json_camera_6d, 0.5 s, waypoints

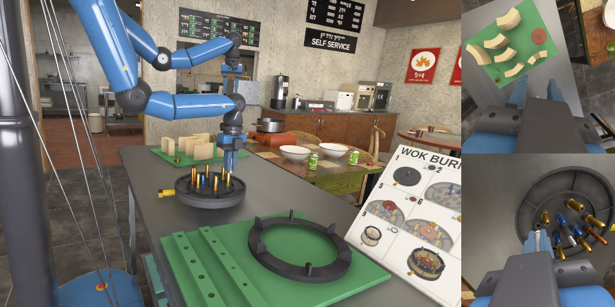R -3 49 952, -7 96 27, -83 9 -54, 11. L 0 -303 1284, -5 86 51, 100 8 -4, 42. Base. Camera 1226, 7 -96 -27
{"right": {"position": [-0.003, 0.049, 0.952], "rotation": [0.546, 0.264, -0.795, -0.835, 0.090, -0.543], "gripper": 0.011}, "left": {"position": [0.000, -0.303, 1.284], "rotation": [0.074, -0.501, 0.862, 0.996, 0.081, -0.038], "gripper": 0.042}, "base": [0.000, 0.000, 0.000]}

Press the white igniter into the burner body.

{"right": {"position": [-0.006, 0.085, 0.962], "rotation": [0.539, 0.264, -0.800, -0.840, 0.087, -0.536], "gripper": 0.000}, "left": {"position": [0.000, -0.303, 1.284], "rotation": [0.074, -0.501, 0.862, 0.996, 0.081, -0.038], "gripper": 0.042}, "base": [0.000, 0.000, 0.000]}
